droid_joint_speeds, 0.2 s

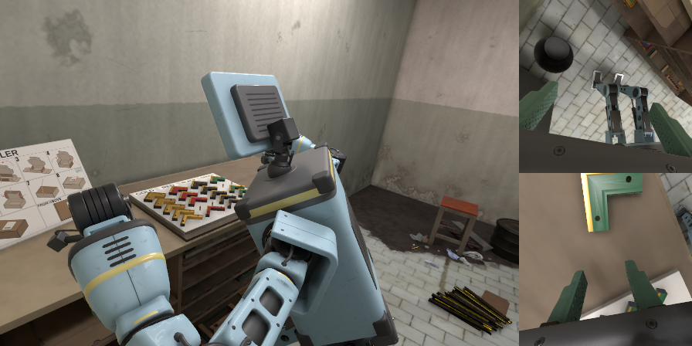R joints 118 119 -77 111 -85 99 132, 234 -625 947, 0 0 -100, -65 76 0, 47. L joints 131 84 -72 118 -63 105 -139, 371 382 1044, 1 -26 -97, 0 -97 26, 110. Torso joints 358. Base. Camera 64 816 1486, 14 -93 -34, -98 -19 11

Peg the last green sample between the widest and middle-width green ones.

[-0.07, 0.39, -0.08, -0.23, -0.02, -0.11, -0.23, 0.57, 0.02, -0.01, 0.02, -0.02, 0.01, 0.03, 0.01, 0.00, -0.010, 0.000, 0.000, 0.00]
